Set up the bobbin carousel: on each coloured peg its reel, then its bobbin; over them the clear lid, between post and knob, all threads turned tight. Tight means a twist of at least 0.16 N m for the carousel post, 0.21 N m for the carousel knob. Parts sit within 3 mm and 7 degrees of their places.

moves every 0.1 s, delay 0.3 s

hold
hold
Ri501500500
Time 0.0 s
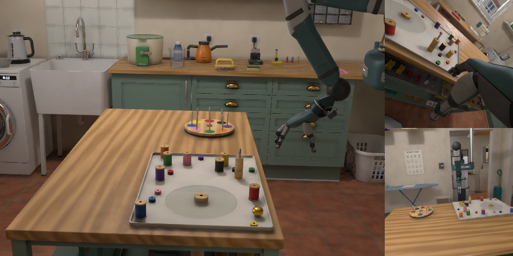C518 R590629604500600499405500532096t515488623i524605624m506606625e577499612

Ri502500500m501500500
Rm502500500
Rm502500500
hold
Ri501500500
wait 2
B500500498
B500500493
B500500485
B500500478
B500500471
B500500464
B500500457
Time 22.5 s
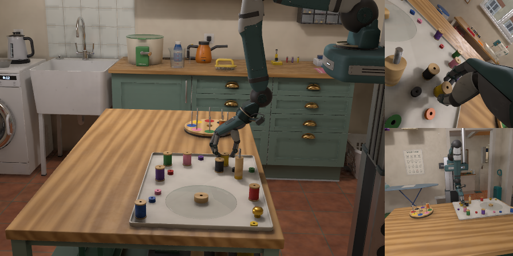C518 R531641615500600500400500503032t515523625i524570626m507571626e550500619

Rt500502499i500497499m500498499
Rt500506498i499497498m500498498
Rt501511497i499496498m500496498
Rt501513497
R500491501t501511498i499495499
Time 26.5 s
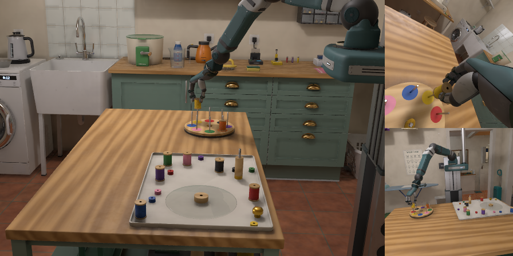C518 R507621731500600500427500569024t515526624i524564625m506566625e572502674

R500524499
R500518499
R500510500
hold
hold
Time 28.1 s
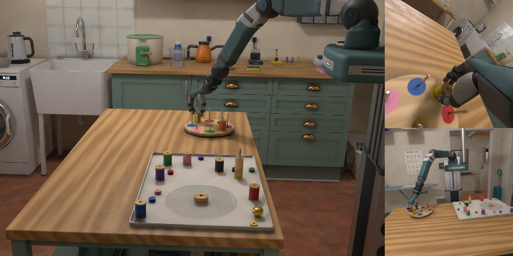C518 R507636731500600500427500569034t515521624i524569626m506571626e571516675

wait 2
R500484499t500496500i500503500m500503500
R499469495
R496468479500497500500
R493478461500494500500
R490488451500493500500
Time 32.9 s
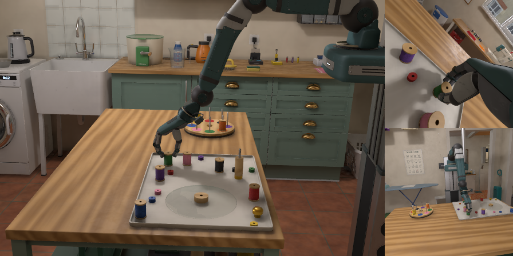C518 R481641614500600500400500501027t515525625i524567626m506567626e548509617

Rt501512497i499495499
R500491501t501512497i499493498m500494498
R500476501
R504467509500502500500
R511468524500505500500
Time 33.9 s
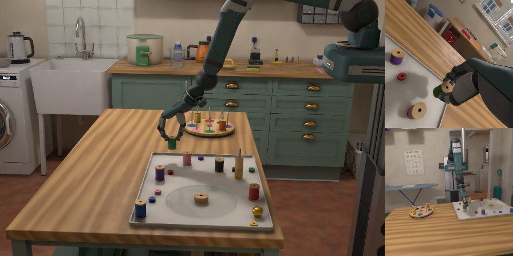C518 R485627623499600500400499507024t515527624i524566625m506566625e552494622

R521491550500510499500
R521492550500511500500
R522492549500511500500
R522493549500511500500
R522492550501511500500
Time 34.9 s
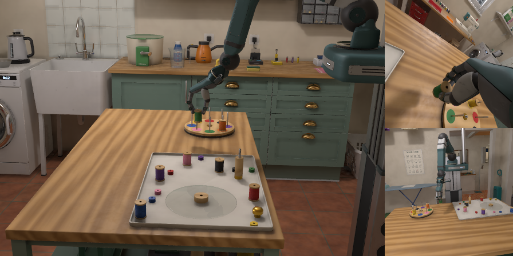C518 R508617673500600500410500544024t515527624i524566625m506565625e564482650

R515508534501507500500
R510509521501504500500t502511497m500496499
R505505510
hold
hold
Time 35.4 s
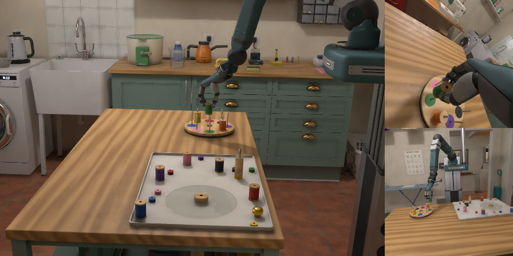C518 R519617695500600500419500559024t515527624i524566625m506565625e571482662

hold
R500502501
R500504501
R500507501
R500510500
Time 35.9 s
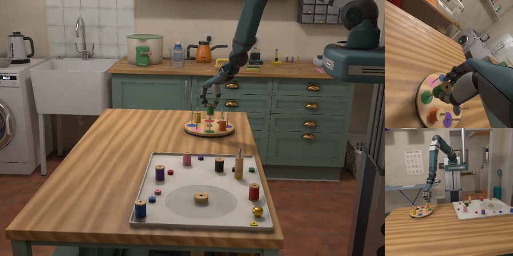C518 R520618698500600500420499560024t515527624i524566625m506565625e571484663

R500516500
R500522500
R500526500
R501528500
R501524500
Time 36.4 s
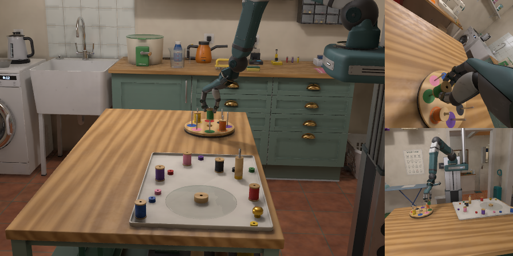C518 R520624698500600500420500560024t515527624i524566625m506565625e570488665

R500518500
R500510500
hold
hold
Rt501509499i499494499m500498500
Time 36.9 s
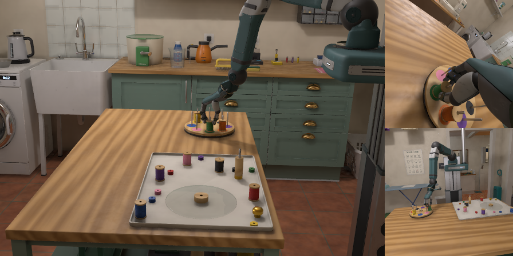C518 R520636698500600500420500560024t515527624i524566625m506565625e567499667

Rt500503500i500498500m500499500
Rt500499500i500501500m500501500
Rt500497500i500503500m500503500
Rt500495500i500505500m500505500
Rt500496500
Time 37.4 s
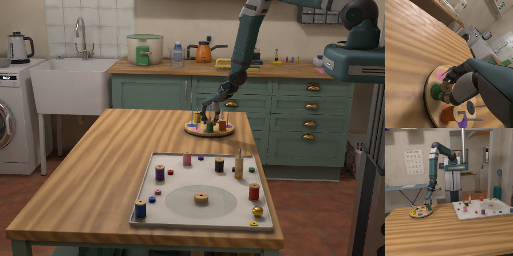C518 R520636698500600501420499560025t515526625i524566626m506565625e567500667

Rt500498500i500503500m500504500
hold
hold
hold
hold
hold
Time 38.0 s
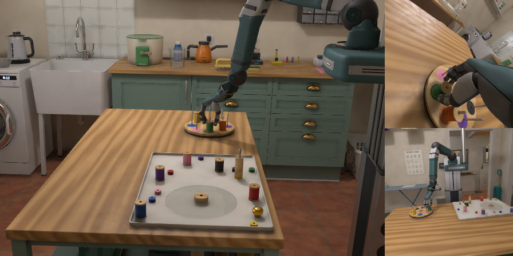C518 R520637698500600501420499560035t515521625i524572626m506572625e567500667

R500484498t500497500i500504500m500504500
R499469494500499500500
R494470478500496500500
R490480460500492500500
R487491450500490499500
R486497448499489499500
R487501447499489500500
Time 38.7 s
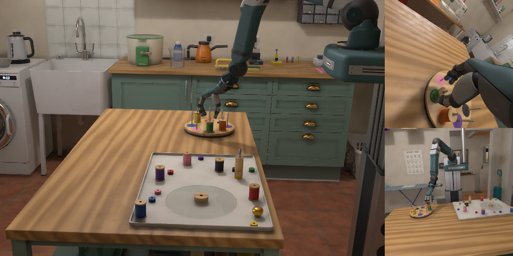C518 R519626692499600501418499557042t515519624i524576626m506576626e567491664

R486502447500489500500
R486503446500488500500
R486503446500488500500
R486503446499488500500
R486502446499489500500
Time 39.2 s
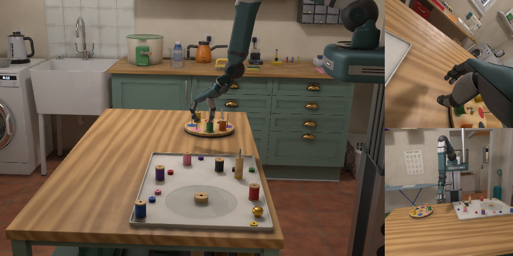C518 R511625665500600500408500539042t515519624i524576626m506576626e561488649

R487503445499488500500
R487504446500488500500
R486506446500489500500
R487509449499489500500
R490513459500492501500
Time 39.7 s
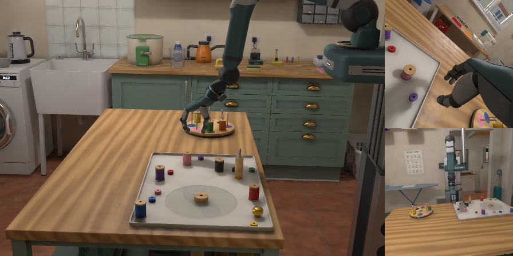C518 R504627637500600500402500518042t515519624i524576626m506576626e555489633

R494515471500494501500
R497510484
R499504494
hold
hold
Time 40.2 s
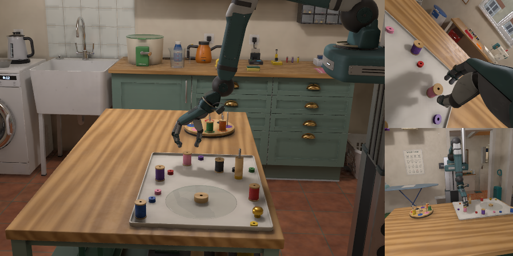C518 R498633617500600501400500502042t515519624i524576626m506576626e551495619

R500508500
R500516500
R499517500500500500500
R500514500
R500508500
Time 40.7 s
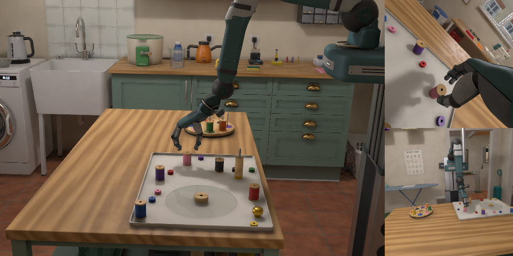C518 R498636616500600500400500502042t515519624i524576626m506576626e550497619

hold
R500500500
hold
Rt500506500i499494500m500495500
hold
Rt500506500i500494500m500495500
Rt500505500i500494500m500495500
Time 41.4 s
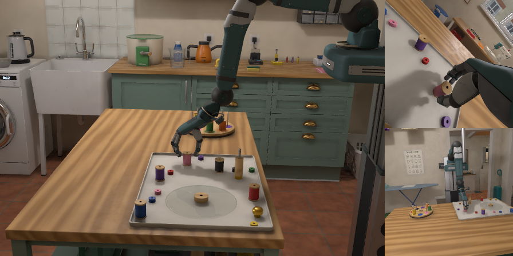C518 R498641616500600500400500502042t515519624i524576626m506576626e549503618

Rt500505500i500494500m501495500
Rt500504500i500494500m501495500
Rt500501500i500498500m500499500
Rt501505499i500497499m500498499
Rt501510497i499496498m499497498
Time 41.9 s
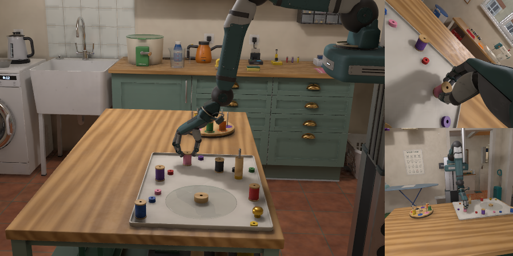C518 R498641616500600500400500502026t515526625i524567626m506568626e549503618

Rt501512497i499495498m500495498
R500497500
R500483501i499493498m500494498
R500468505500501500500
R502465521500505500500i499494499
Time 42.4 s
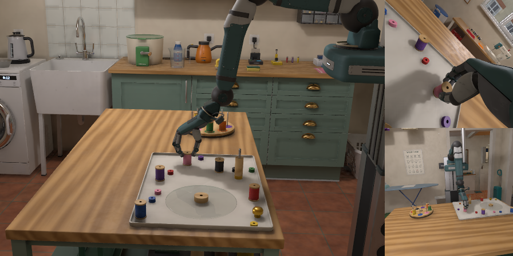C518 R498641616500600500400500502024t515527624i524566625m506568625e549503618

R503470539500508500500
R504478550500511499500
R504484555500512499500
R504488556500512500500
R504490557500511500500
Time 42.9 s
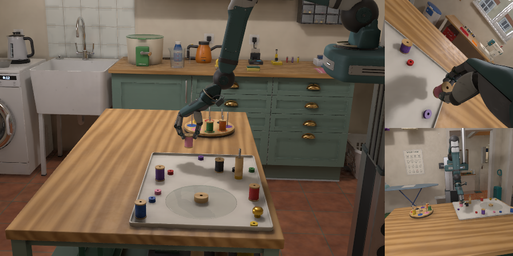C518 R499626627499600500401499511024t515527624i524565626m506567625e553490623

R505491558501511500500
R505491558500511500500
R505490558500511500500
R505490558500511500500
R505491557500511500500
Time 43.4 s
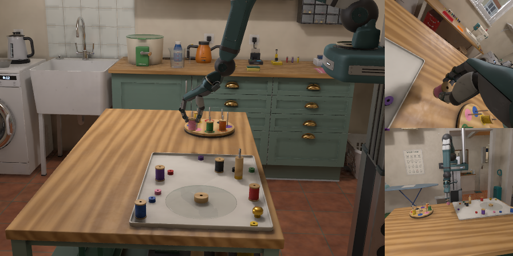C518 R502620656500600500405500532024t515527624i524565626m506567625e558485640

R506492557500510500500
R506494558501510500500
R505497557501509500500
R504504546500507500500
R504509533500505500500
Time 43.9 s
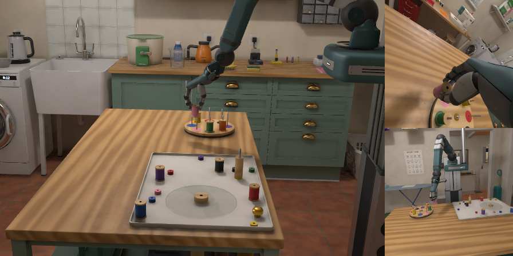C518 R504615686500600500414500550024t515527624i524565626m506567625e565484654

R503508518500503500500
hold
hold
hold
R500502500
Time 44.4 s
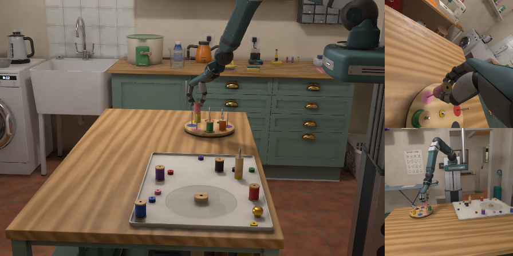C518 R506618703500600499419501559024t515527624i524565626m506567625e568489663

R499504500
R499507499
R500510499
R500517500
R500523500
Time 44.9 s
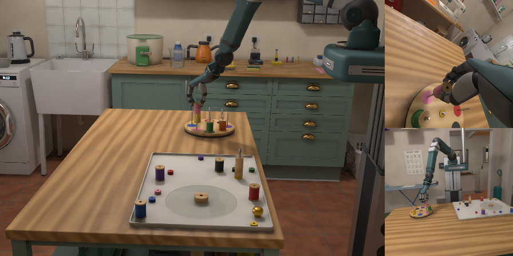C518 R506619704500600500419500559024t515527624i524565626m506567625e568490663

R500527500
R500527500
R501523500
R501518500
R500510500
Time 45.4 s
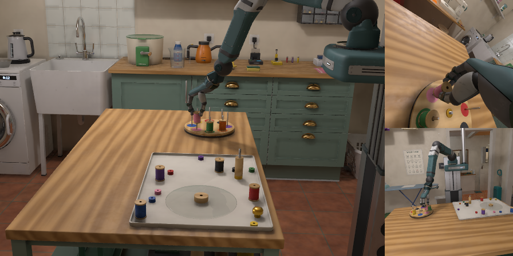C518 R506630703500600500419500559024t515527624i524565626m506567625e566498665

hold
R500500500
hold
Rt501509498i499496499m500496499
Rt500503500i500499500m500499500
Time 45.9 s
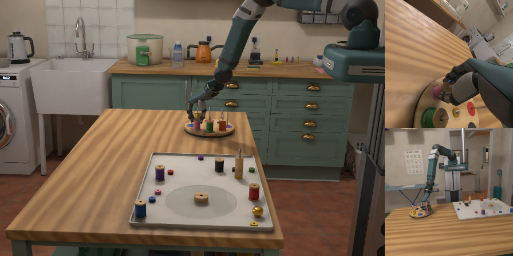C518 R506636703500600500419500559024t515527624i524565626m506567625e565505666

Rt500499500i500501500m500501500
Rt500497500i500503500m500503500
Rt500495500i500505500m500505500
Rt500495500i500507500m500506500
Rt500497500i500505500m500502500
Ri500502500
Rm500499500
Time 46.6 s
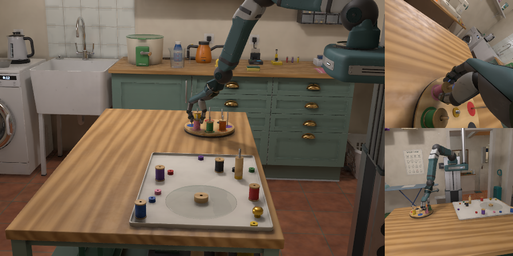C518 R506636703500600500419500559030t515524625i524568626m506570625e565505666

hold
hold
R500483499t500497500i500503500m500503500
R499467495500499500500
R495468477500496500500m500503500
R491479459500492500500
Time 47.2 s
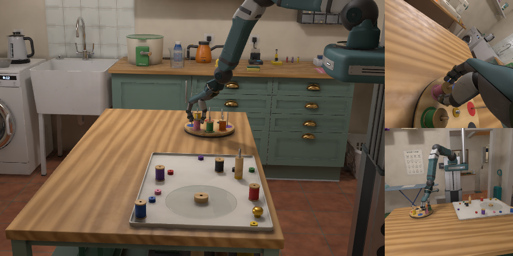C518 R506636703500600500419500559036t515521625i524573626m506572625e565505666

R488488449500490500500
R487495446500490500500
R487499444500490500500
R487501444500489500500
R487502443500489499500
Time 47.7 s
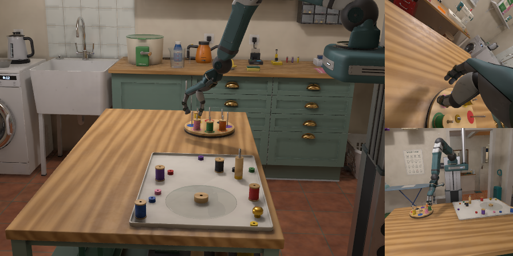C518 R502623686500600501413500549042t514518625i524576626m506576625e563492658

R487502443499489500500
R487502443499489500500
R487503444500489500500
R487503444500489500500
R488503443500489500500
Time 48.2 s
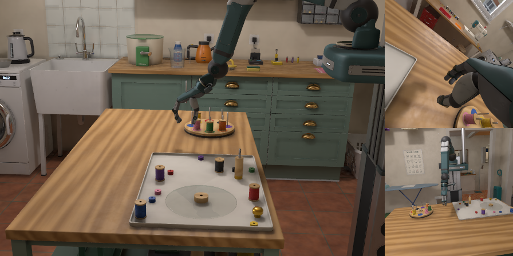C518 R495624657500600500405500530042t514518625i524576626m506576625e557490643

R488503443499489500500
R487502443499489500500
R487502444500489500500
R487503444500489500500
R488504443499490500500
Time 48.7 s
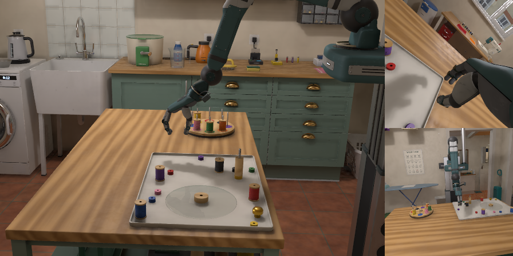C518 R488626628500600500401500510042t514518625i524576626m506576625e553492627

R488504443499490501500
R488506445500490500500
R489509447500491500500
R491513456499493500500
R494514468499495501500
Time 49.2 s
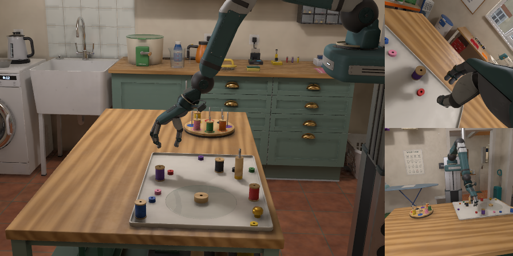C518 R481628599500600500400500491042t514518625i524576626m506576625e551497611

R497509483
R500503494
R500500499500500500500
hold
hold
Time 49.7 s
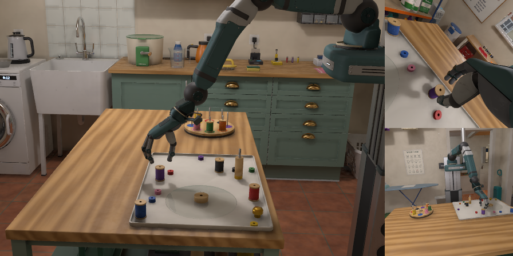C518 R477633583500600500402500481042t515518625i524576626m506576625e550506601

R500509500
R500516500
R500518500
R500514500
R501508500
